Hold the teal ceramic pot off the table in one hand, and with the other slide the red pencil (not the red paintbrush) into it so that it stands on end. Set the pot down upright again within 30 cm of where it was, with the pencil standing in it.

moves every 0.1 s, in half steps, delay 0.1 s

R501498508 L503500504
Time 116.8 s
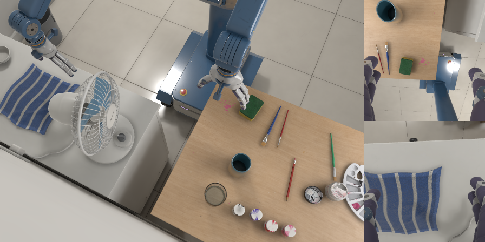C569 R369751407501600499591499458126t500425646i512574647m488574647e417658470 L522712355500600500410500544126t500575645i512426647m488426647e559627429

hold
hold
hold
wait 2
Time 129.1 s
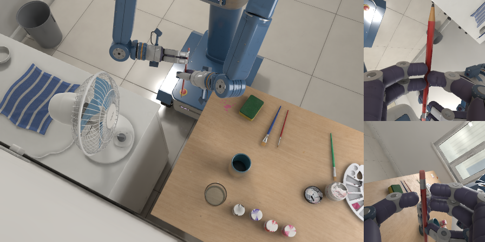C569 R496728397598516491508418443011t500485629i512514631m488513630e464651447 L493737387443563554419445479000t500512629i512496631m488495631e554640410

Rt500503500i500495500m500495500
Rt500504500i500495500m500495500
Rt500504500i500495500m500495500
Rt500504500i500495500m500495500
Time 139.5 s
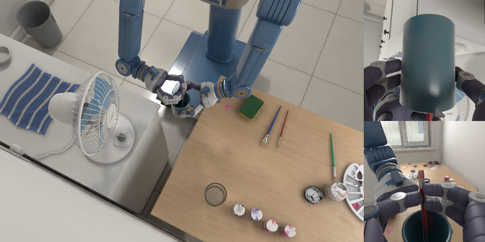C569 R492739367585504447447499415000t500489630i512507631m488506631e462665438 L489759370412546495506500400065t500546646i512464638m488464638e557654397

Rt500494500i500506500m500506500
Rt500484501i500516500m500516500
Rt500483501i500519500m500520500
Rt500488500
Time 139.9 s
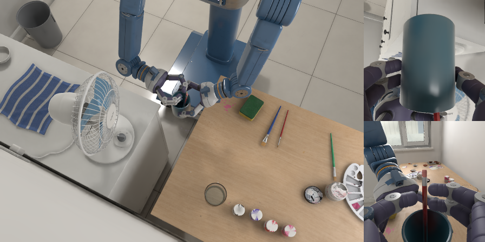C569 R492739367585504447447499415026t500476631i512520631m488519631e462665438 L489759370412546495506500400065t500546646i512464638m488464638e557654397

hold
R501498506
R494496511
R483494517t500500499
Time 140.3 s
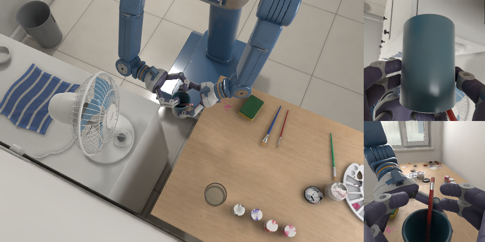C569 R491739368585504447447499415040t500471630i512528631m488528631e461665438 L489759370412546495506500400065t500546646i512464638m488464638e557654397

R466488528
R453486536 L504498501
R451486537 L513500492
R459488531 L523504480
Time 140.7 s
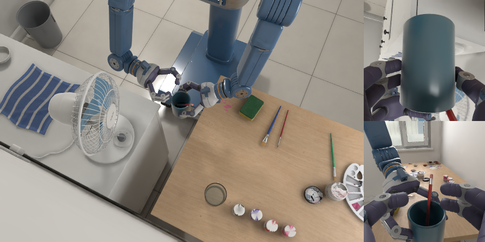C569 R482737374585504447447499415040t500471629i512528631m488528631e451662442 L489760369412546495506500400065t500546646i512464638m488464638e559654396

R473492523 L541508465
R484494515 L556512450
R493496509 L565516442500500500500
R495496509 L567516438
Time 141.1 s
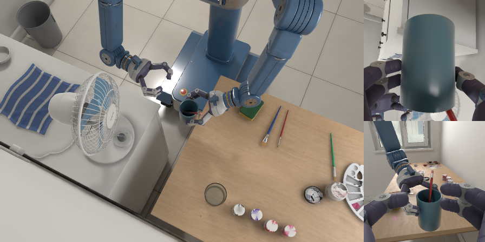C569 R477736377585504447447499415040t500471629i512528631m488528631e446661445 L500762359411546495505500400065t500546646i512464638m488464638e575660391

R493496509 L566516436498500500500
R493494509 L567516438
R493496509 L567514440
R495496509 L569514438i500509499
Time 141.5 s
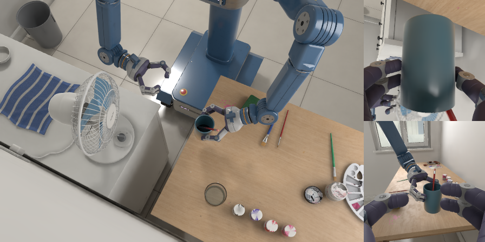C569 R475736378585504447447499415040t500471629i512528631m488528631e444660446 L514766346411545495505500400065t500546646i512464638m488464638e588669388

R493496509 L569516438498500500500
R493496509 L567516438
R493496509 L567514438
R493496509 L565512440
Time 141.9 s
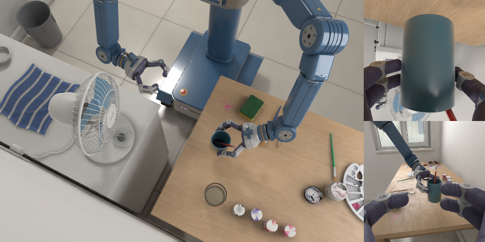C569 R473735379585504447447499415040t500471629i512528631m488528631e442660448 L528771332411545496504499400065t500546646i512463638m488464638e592678385

R493496509 L567514442
R495496507 L564518447
R495496507 L550524457
L536528472498500500500
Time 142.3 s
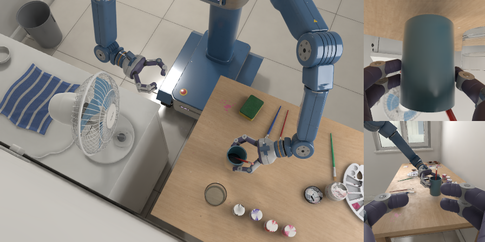C569 R472735380585504447447499415040t500471629i512528631m488528631e440660449 L541776320411545496504499400065t500546646i512463638m488464638e592691383

R499498506 L520526488
L510524500
L503514506
L503508506t500488499i500508499m500506500
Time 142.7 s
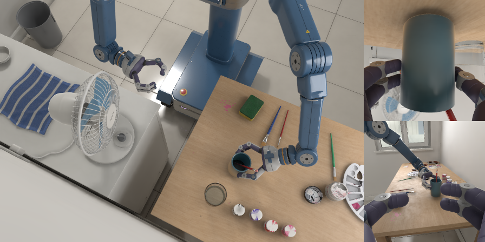C569 R471735380585504447447499415040t500471629i512528631m488528631e440660449 L543781317410544497503499400065t500546646i512463638m488464638e590699382

L503502506t500496500i500503500m500502500
L505502507t500501500i500499502m500499502
Lt500503500i500498504m500497504
Lt500505500i500495507m500495507
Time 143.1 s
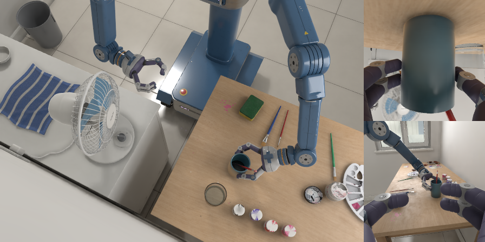C569 R471735380585504447447499415040t500471629i512528631m488528631e440660449 L543782317410544496504499400068t500548646i512462639m488463640e589700382

Lt500516500i500482506m500483506
Li500484504
Lt500509500i500485502m500485502
Lt500500499m500492500
